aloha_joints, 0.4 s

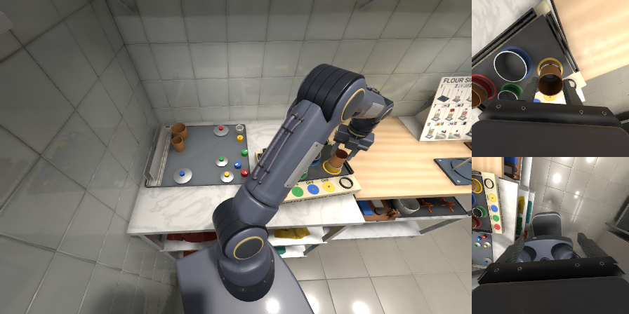R joints -33 16 10 68 -18 109 39, 369 -80 463, 0 0 -100, 0 -100 0, 110. L joints -1 39 -20 75 -8 63 30, 548 342 144, 1 0 -100, 65 -76 0, 50. Torso joints 530. Base. Head 68 52. Camera 1 70 717, 23 57 -79, 93 -37 0
[-0.022, 0.679, -0.356, 1.309, -0.135, 1.093, 0.516, 0.46, -0.573, 0.278, 0.182, 1.189, -0.321, 1.909, 0.682, 1.00, 0.530, 0.000, 0.000, 0.000, 1.186, 0.909]

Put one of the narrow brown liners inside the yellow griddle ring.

[-0.016, 0.691, -0.355, 1.324, -0.134, 1.064, 0.515, 0.44, -0.573, 0.278, 0.182, 1.189, -0.321, 1.909, 0.682, 1.00, 0.530, 0.000, 0.000, 0.000, 1.184, 0.908]
